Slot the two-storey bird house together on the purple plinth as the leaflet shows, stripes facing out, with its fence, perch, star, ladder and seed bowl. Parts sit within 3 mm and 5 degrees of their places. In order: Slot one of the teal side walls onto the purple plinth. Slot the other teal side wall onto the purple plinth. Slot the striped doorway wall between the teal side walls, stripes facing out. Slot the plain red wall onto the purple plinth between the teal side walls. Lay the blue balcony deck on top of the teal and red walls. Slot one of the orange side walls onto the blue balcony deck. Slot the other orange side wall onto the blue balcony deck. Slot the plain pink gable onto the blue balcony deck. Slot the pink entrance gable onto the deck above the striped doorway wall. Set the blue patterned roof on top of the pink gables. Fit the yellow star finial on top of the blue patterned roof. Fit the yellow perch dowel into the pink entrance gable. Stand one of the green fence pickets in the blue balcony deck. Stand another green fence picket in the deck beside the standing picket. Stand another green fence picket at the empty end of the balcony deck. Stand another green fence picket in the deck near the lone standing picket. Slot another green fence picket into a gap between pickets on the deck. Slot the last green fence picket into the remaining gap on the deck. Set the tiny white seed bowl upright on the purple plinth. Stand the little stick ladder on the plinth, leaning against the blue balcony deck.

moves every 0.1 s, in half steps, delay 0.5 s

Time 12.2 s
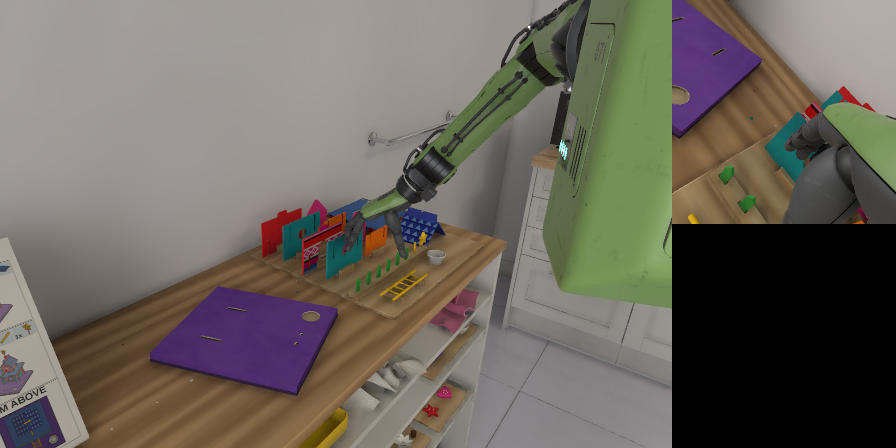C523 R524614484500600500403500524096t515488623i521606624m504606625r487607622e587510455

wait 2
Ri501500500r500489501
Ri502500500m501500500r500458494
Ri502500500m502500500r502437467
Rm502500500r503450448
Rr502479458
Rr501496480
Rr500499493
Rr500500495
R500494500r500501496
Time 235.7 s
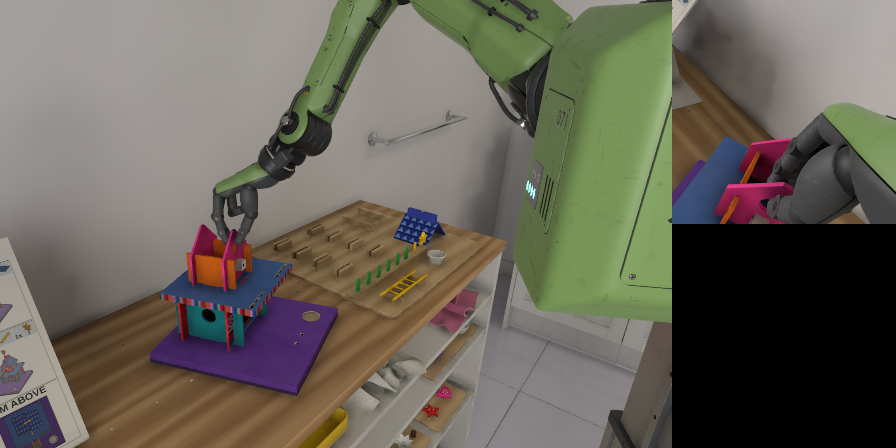C523 R458589440491599488404494528005t515536624i523555626m507556626r490542556e523481455

hold
hold
R500498500r500500501
R500490500e500490500
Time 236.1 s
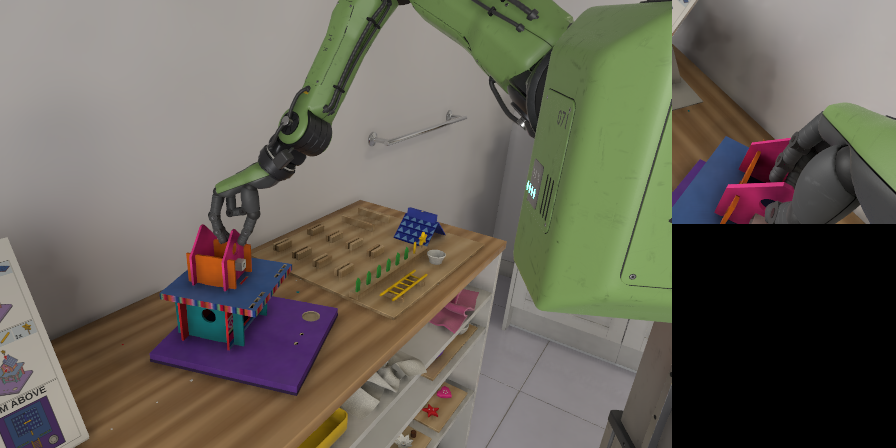C523 R458589440491599488404494528017t515531624i523563625m507563625r490541561e523481455

R500474500e498474498
R500458500e500460500
R502448498e506454503
R502442498e513452506
R502446500e509454505
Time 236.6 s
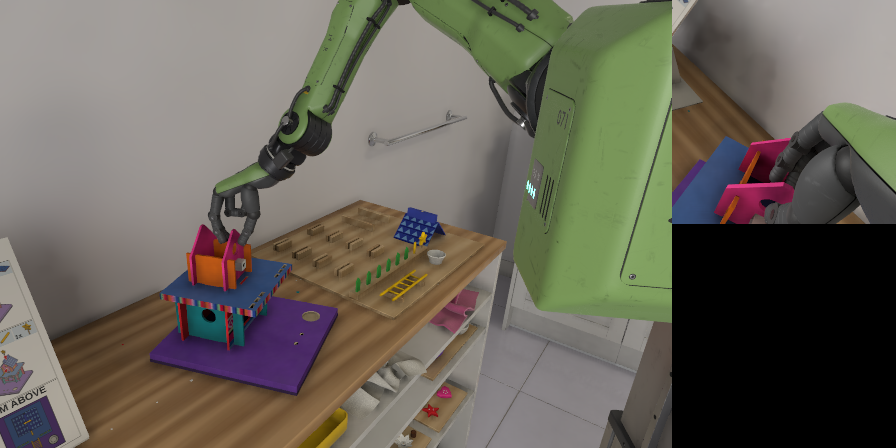C523 R458589440491599488404494528018t515531624i523563626m507563626r490540566e523481455

R500450502e504456501
R500454500e500456500
R500460500e494456497
R502472498e489464493
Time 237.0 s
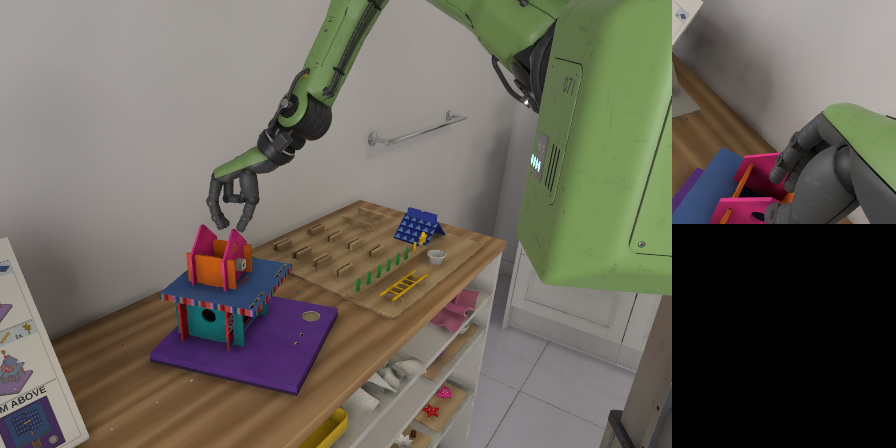C523 R458581440490599488404494528018t515531624i523563626m507563626r490540566e523473455

hold
hold
hold
hold
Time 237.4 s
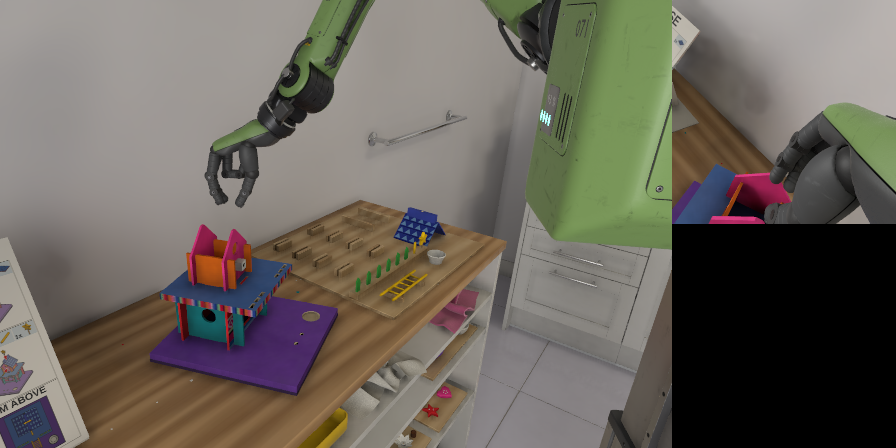C523 R458570441490599487404493527018t515530624i523563626m507563626r490540566e524463456

hold
R517508506504500503500t500495500i500505500m500505500
R540518513511498505500i500506500
R561528516515496504500
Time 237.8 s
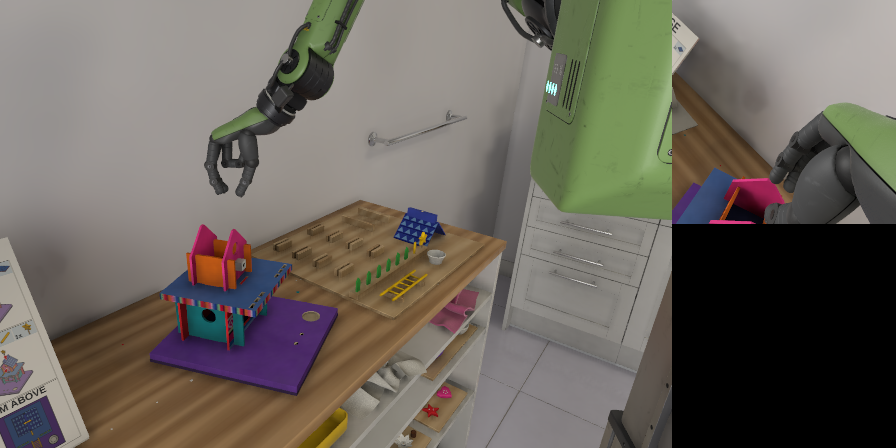C523 R459566440491599488404494528018t515530624i523563626m507563626r490540566e523459455

R573532517517496504500
R582534511521496503500
R579530504520496501500
R560522498516498498500
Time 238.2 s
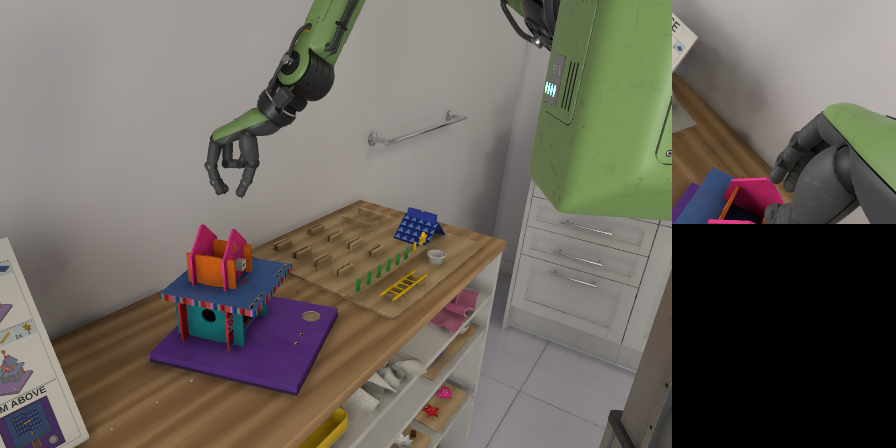C523 R459567441490599489404493528020t515530624i523564626m507564626r490540566e524460456

R540514495512500498500
R518508496
hold
hold
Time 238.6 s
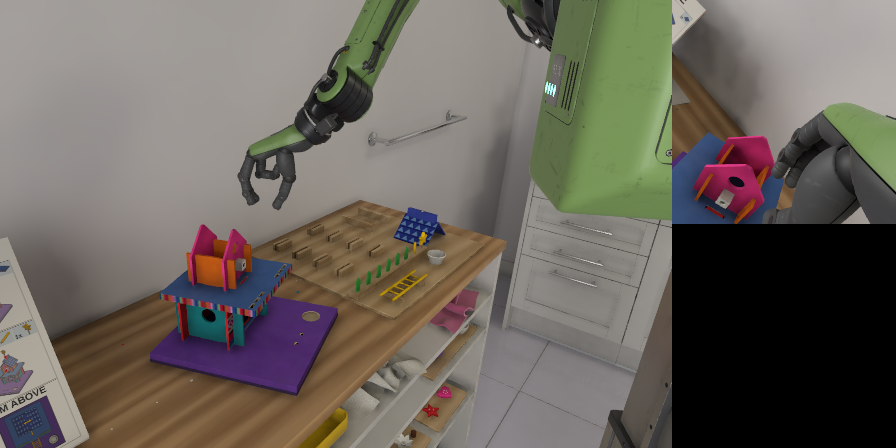C523 R474574445487599501404487524028t514526624i523569626m507568626r490540566e540472468

R500500500
hold
hold
hold
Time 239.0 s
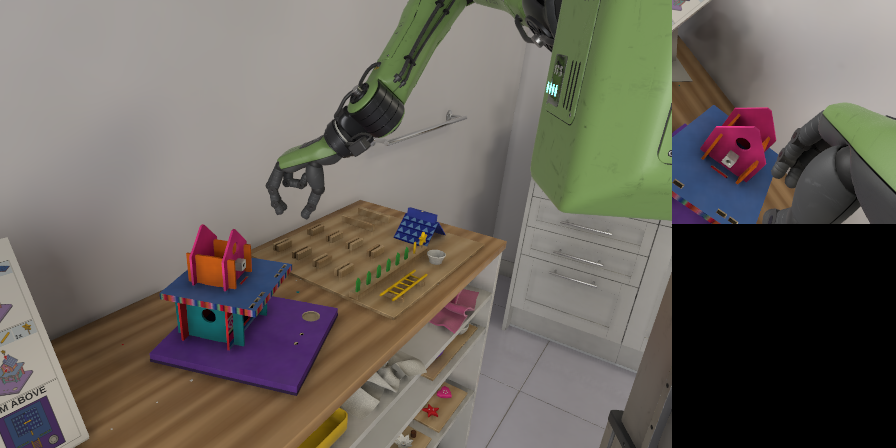C523 R484577445487599510404485522028t514526624i523569626m507568626r490540566e551481473

B500500504
B500500513
B500500523
R498500498 B500500533
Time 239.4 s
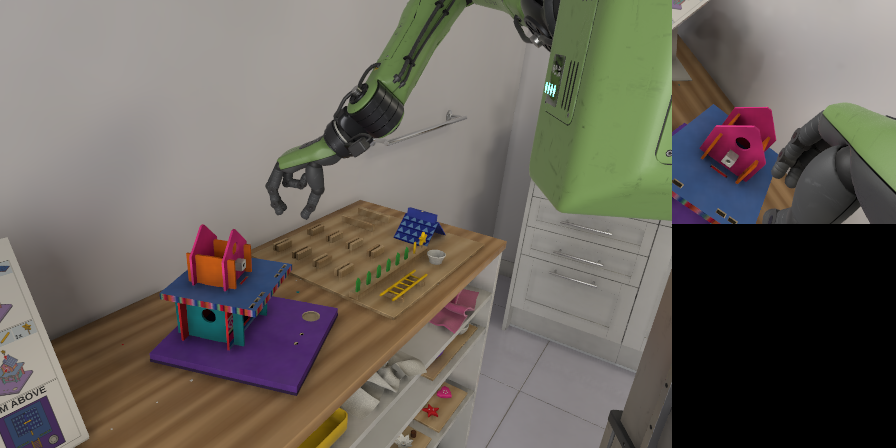C523 R484577445487599510404485522028t514526624i523569626m507568626r490540566e552481473

R497500496 B500500542
R497500496500498500500 B500500550
B500500556
B500500563
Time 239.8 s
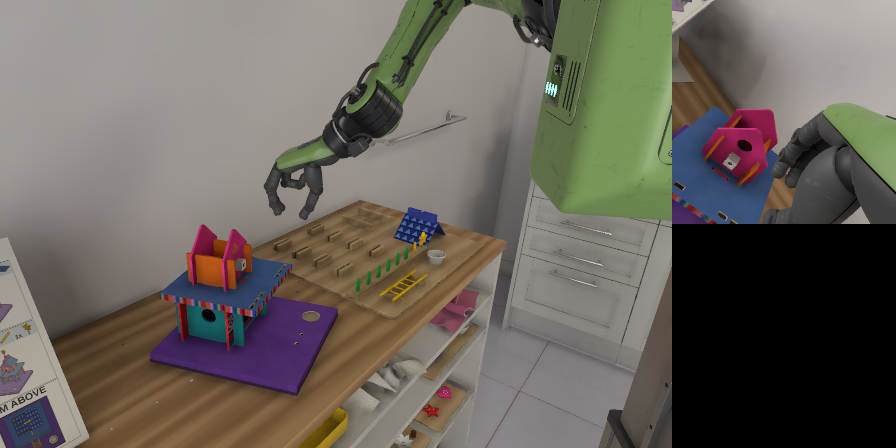C523 R483577444487599509403485521028t514526624i523569626m507568626r490540566e550481473

B500500569
B501500574
B501500577
B500500580
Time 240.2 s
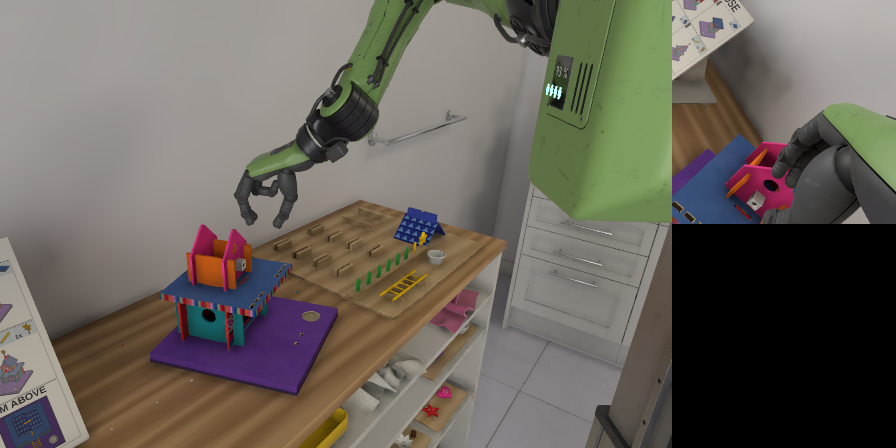C523 R471577431486599508401485508028t514526624i523569626m507568626r490540566e535481468

B500500581
R502498498 B500500582
B500500581
B500500579
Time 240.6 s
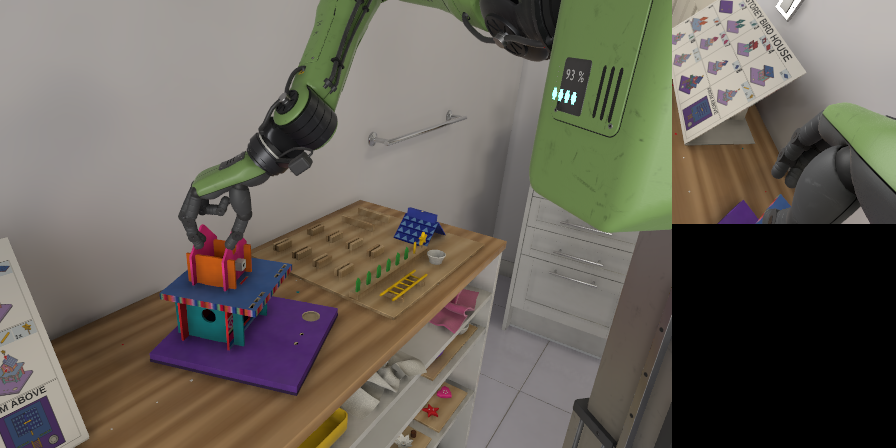C523 R456577408485599504402485488028t514526624i523569626m507568626r490540566e511481457

B500500576
B500500572
B500500567
B501500561
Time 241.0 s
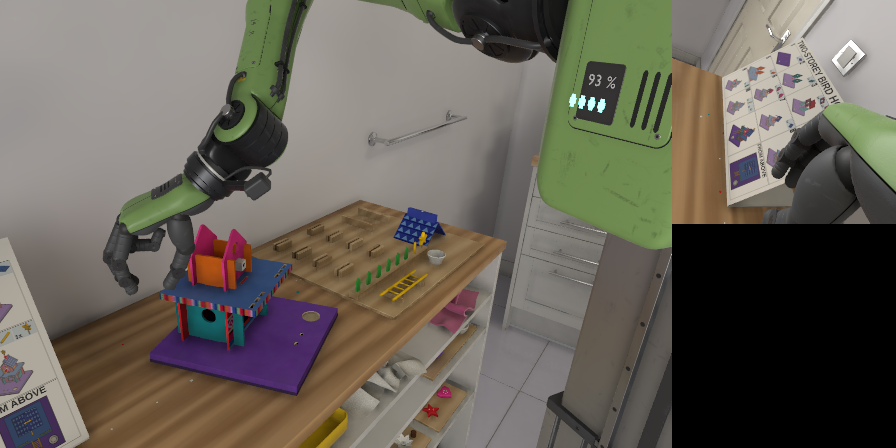C523 R445577377484599501408485465028t514526624i523569626m507568626r490540566e486481437

B501500554
R500500500 B500500546
B500500537
R501500504 B500500528
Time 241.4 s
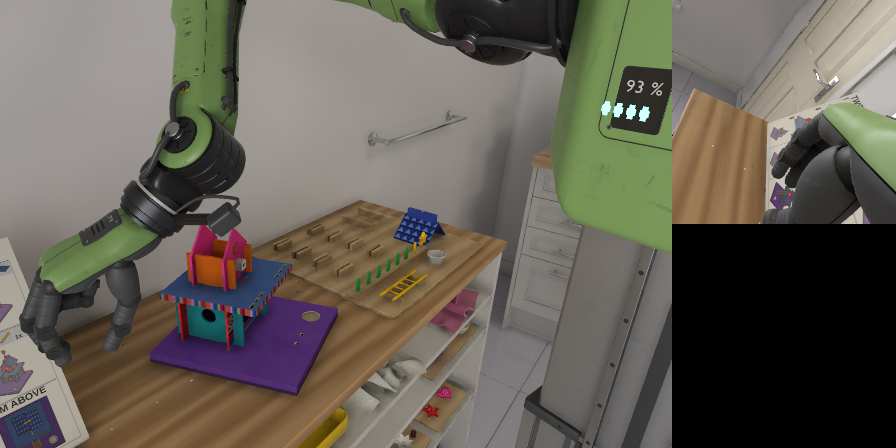C523 R441577345485599497418486444028t514526624i523569626m507568626r490540566e467481413

B500500519
B500500510
B499500503
B495500500
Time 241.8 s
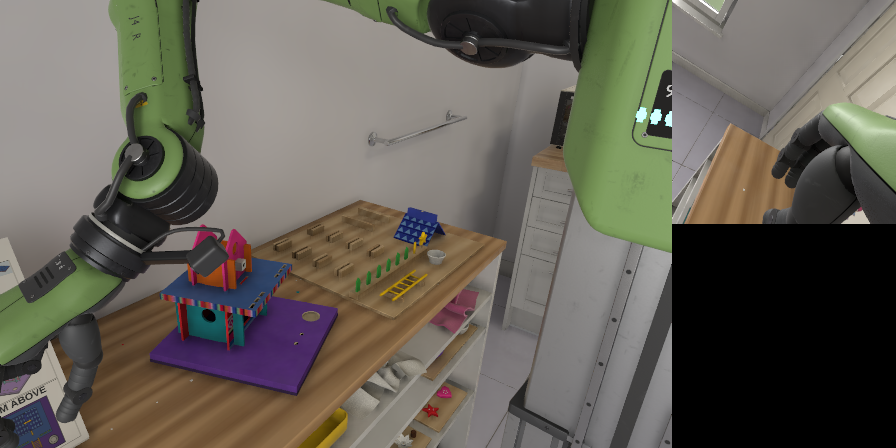C523 R443577322485599495429486432028t514526624i523569626m507568626r490540566e457481394

B490500499
B485500499
B480500499
B475500500
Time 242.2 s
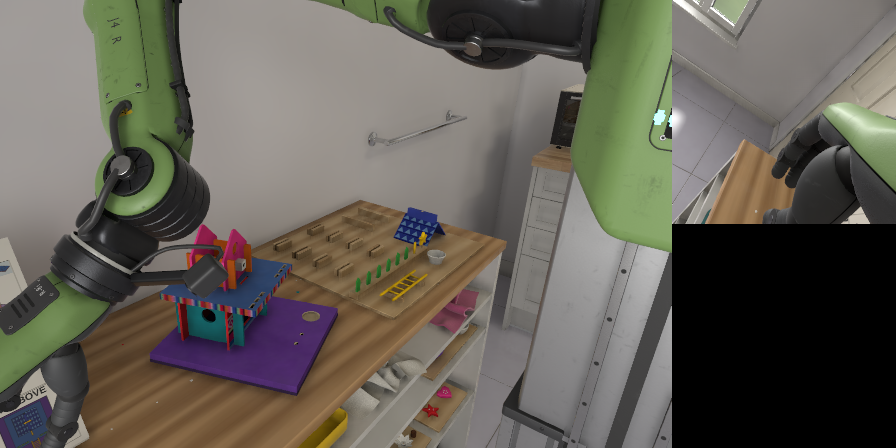C523 R444577314485599494433485427028t514526624i523569626m507568626r490540566e455481387

B470500500
B465500500
B461500500
B457500500
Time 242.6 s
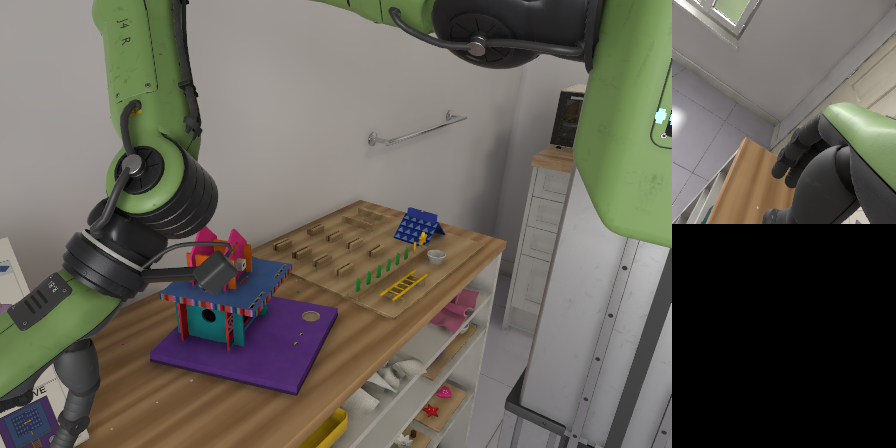C523 R446577317485599494433485427028t514526624i523569626m507568626r490540566e457481390

B452500499
B449500499
B445500500
B442500500
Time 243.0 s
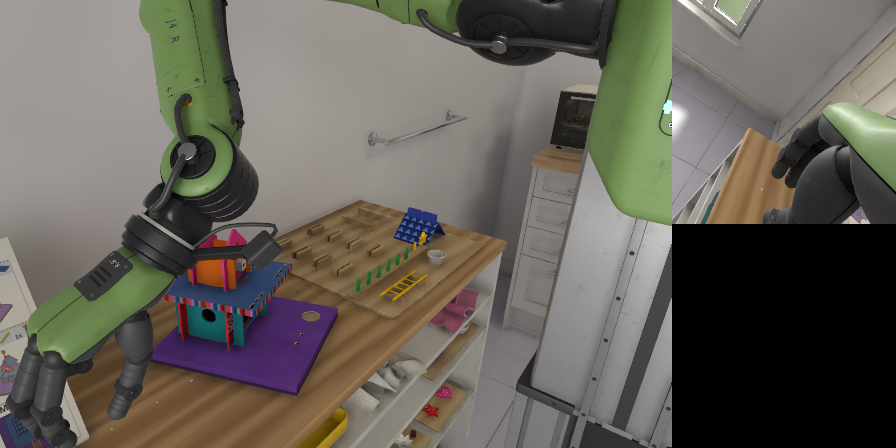C523 R454577327485599494433485427028t514526624i523569626m507568626r490540566e464481400

B438500500
B436500499
B433500499
B431500500
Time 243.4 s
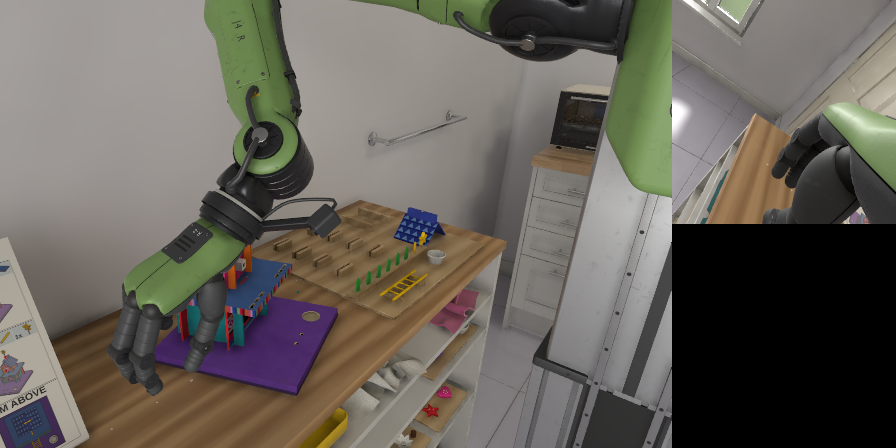C523 R466577344485599494433485427028t514526624i523569626m507568626r490540566e477481417

B429500500
B428500500
B427500500
B426500500
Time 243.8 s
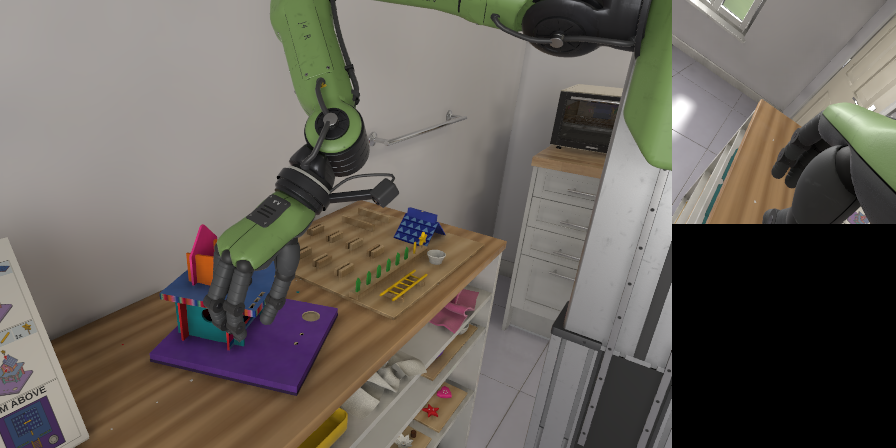C523 R482577365485599494433485427028t514526624i523569626m507568626r490540566e493481438

B425500499
B425500499
B424500499
B425500500
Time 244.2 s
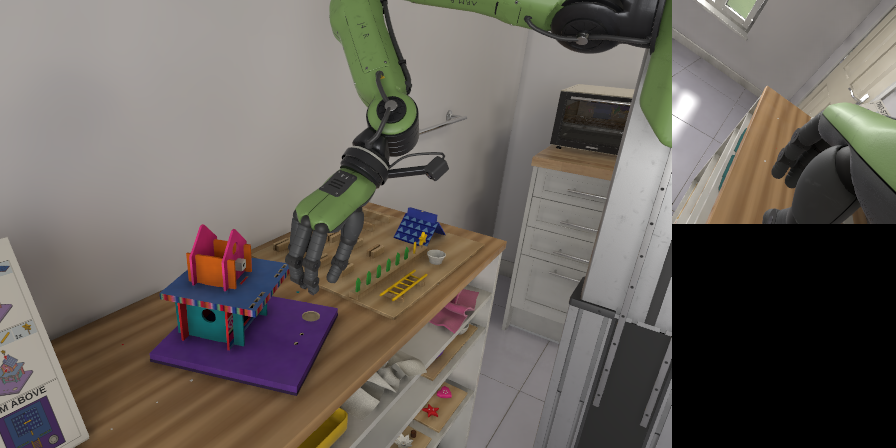C523 R501577389485599494433485427028t514526624i523569626m507568626r490540566e511481462

B426500500
B427500500
B429500499
B431500499
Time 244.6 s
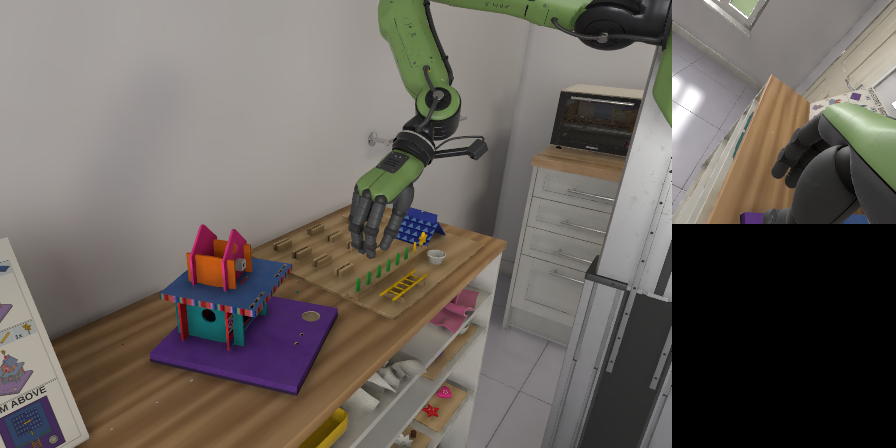C523 R520577415485599494433485428028t514526624i523569626m507568626r490540566e531481488

B433500500
B435500500
B438500500
B441500500
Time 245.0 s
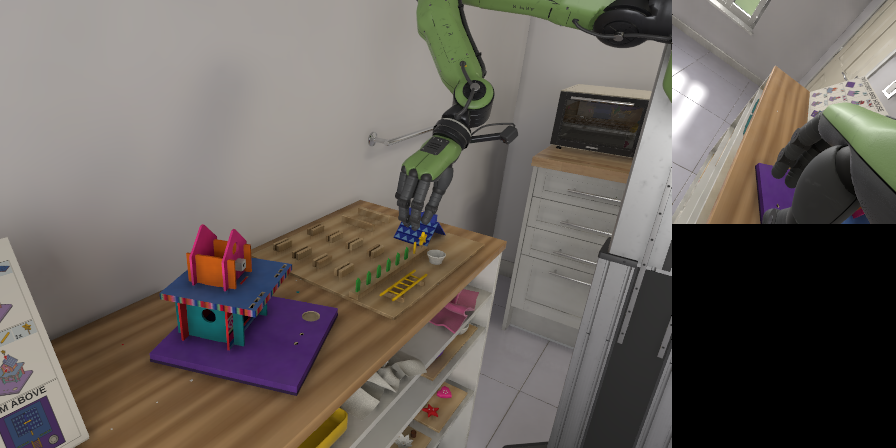C523 R540577441485599493433485428028t514526624i523569626m507568626r490540566e550481514

B444500500
B448500499
B451500499
B455500500
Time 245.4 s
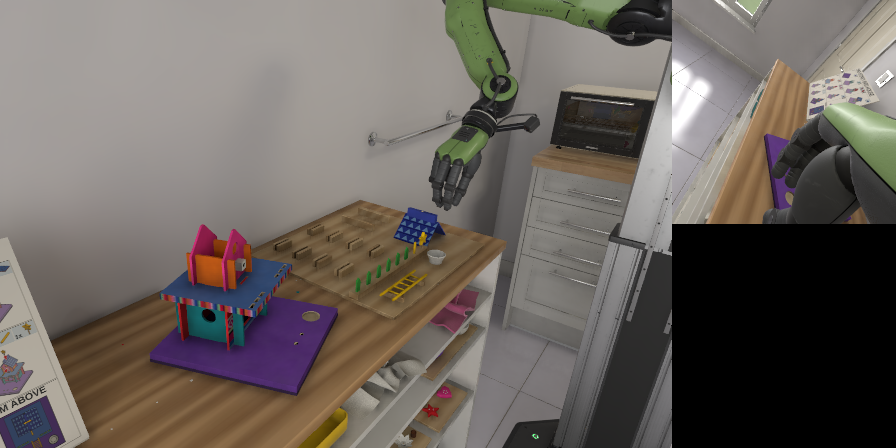C523 R557577464485599493433485428028t514526624i523569626m507568626r490540566e568481537

B460500500
B465500500
B469500500
B473500500
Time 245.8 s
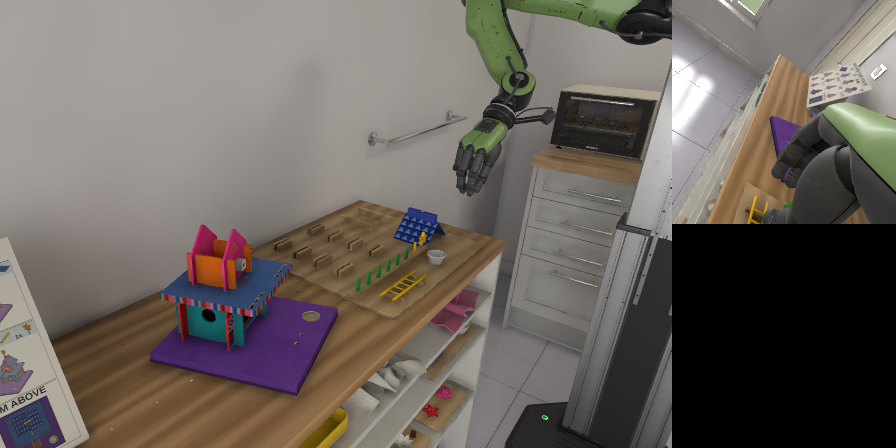C523 R572577484485599493432485428028t514526624i523569626m507568626r490540566e583481557

B478500500
B483500500
B488500500
B494500500
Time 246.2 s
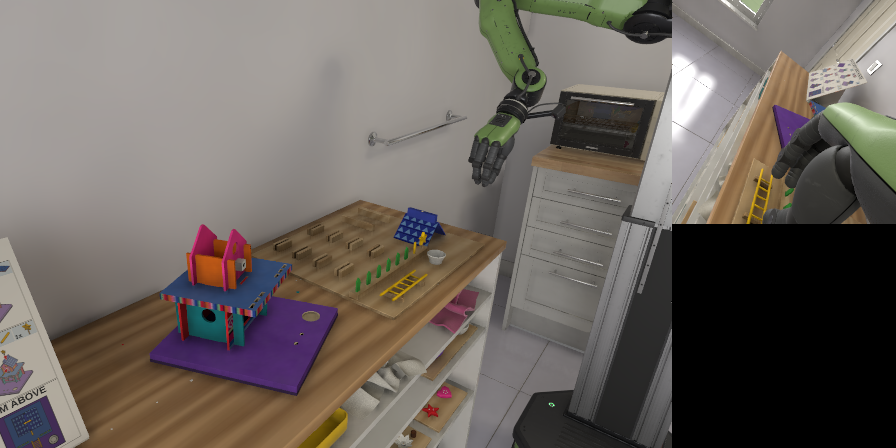C523 R583577499485599493432485428028t514526624i523569626m507568626r490540566e594481571

hold
hold
hold
hold
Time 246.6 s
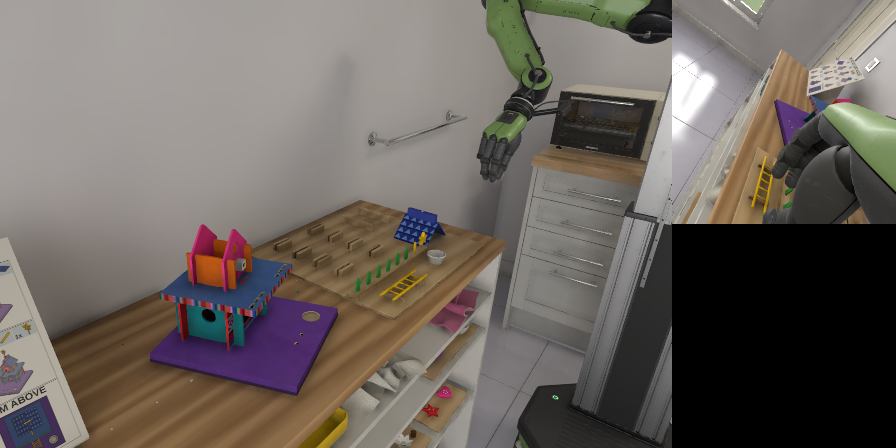C523 R589577506485599493432485428028t514526624i523569626m507568626r490540566e600481579

hold
R485512512502498502500
R465528525506498501500
R451542539508498501500
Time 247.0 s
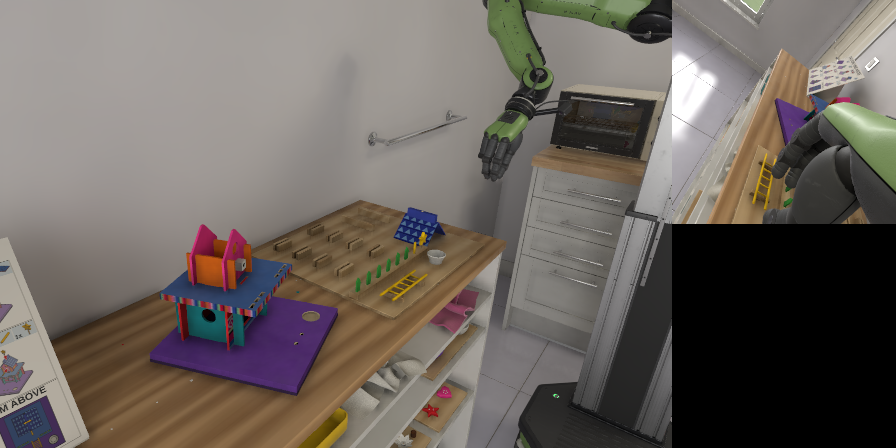C523 R590577507485599494432485428028t514526624i523569626m507568626r490540566e601481580

R444548550510496501500
R443550558510496503500
R448550563512496502500
R453548569512496502500
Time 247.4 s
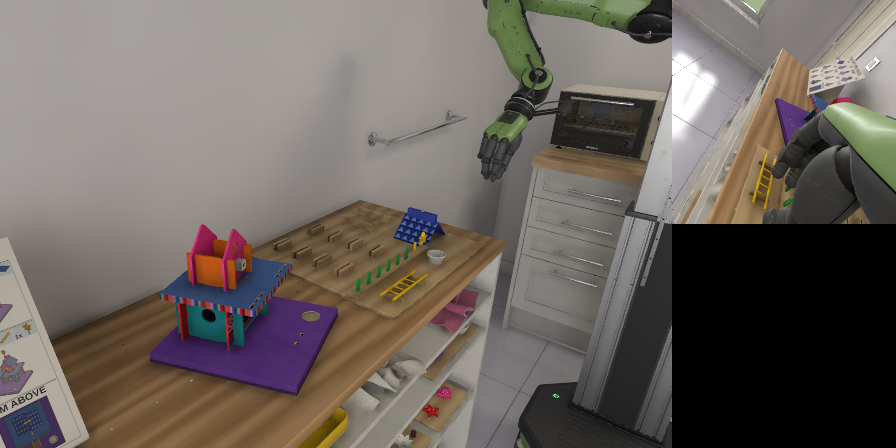C523 R589578508485599494433485427028t514526624i523569626m507568626r490540566e601482581

R457546570510496503500
R461546574510496501500
R466544579512496500500
R472542580512496500500
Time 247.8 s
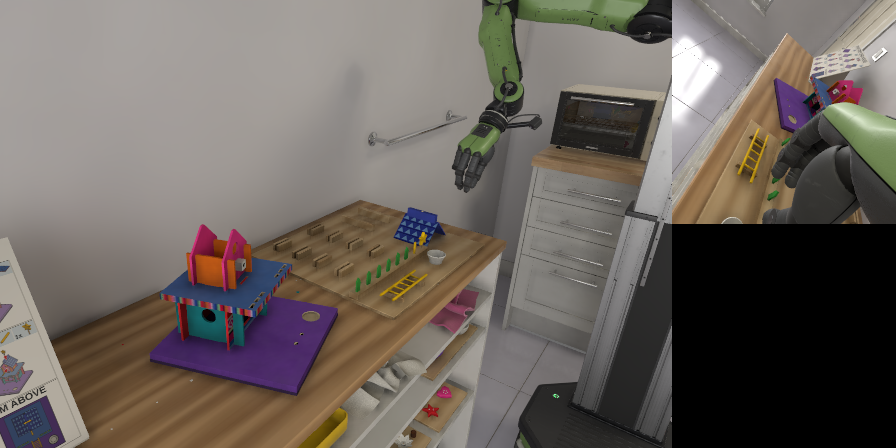C523 R577588518484599501435490425028t514526624i523569626m507568626r490540566e603489588

R476538580510496501500
R484530563508498501500
R491518542504498501500
R497508521
